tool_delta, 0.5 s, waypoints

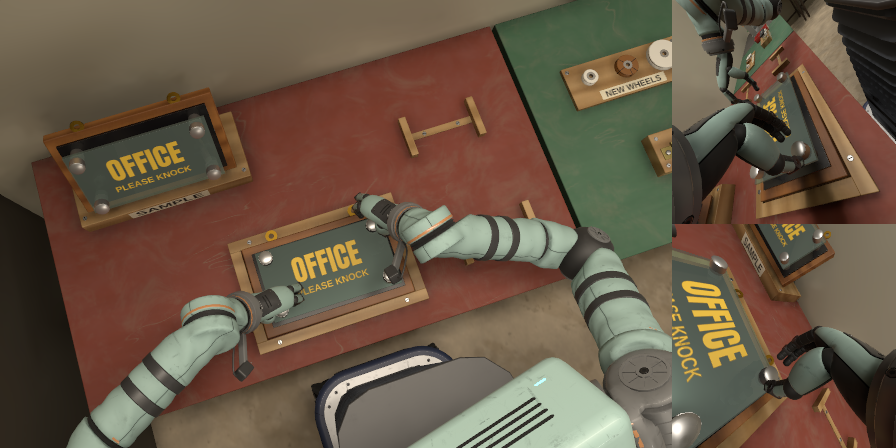R 80 1082 261, 0 100 0, -70 0 72, 33, tips 12 16 104, 18 62 105, 4 62 105. L -76 1082 110, 0 100 0, -83 0 -56, 33, tips 13 -16 104, 18 -62 105, 3 -62 105. Base. Camera 1163, 1 97 23, 100 -2 0

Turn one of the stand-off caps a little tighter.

R499497499500501452499t500500500i500499500m500499500 L499500498499499452499t500500500i500500501m500500500
